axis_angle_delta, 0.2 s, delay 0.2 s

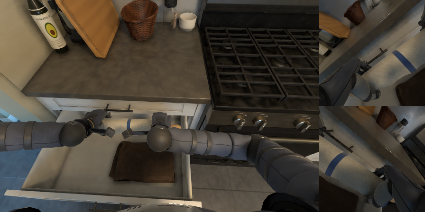R 419 -11 815, 11 -2 -99, 99 -10 11, 46, tips 15 17 124, 21 78 126, 4 78 126, -13 70 122, -28 72 109. L 442 214 815, 10 -1 -99, -99 10 -10, 53, tips 15 -11 124, 21 -79 125, 4 -79 126, -13 -73 122, -27 -74 109. Base. Camera 124 -4 1396, 58 -3 -81, -5 -100 0

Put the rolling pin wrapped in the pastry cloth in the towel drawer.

right position: 1.7 -0.2 -9.6; rotation: 0.58 0.48 -0.66 0.2; gripper: 3.1; thumb: 0.2 2.2 -0.5; index: -0.1 -1.4 -0.2; middle: 0.0 -0.8 -0.2; ring: 0.0 0.0 0.0; little: 0.0 0.1 0.0
left position: 1.7 -0.2 -9.6; rotation: -0.40 -0.58 0.71 0.1; gripper: 3.8; thumb: 0.0 -0.8 0.0; index: 0.0 0.4 0.0; middle: 0.0 0.3 -0.1; ring: 0.0 0.0 0.0; little: 0.0 -0.1 0.0
base: 0.0 0.0 0.0
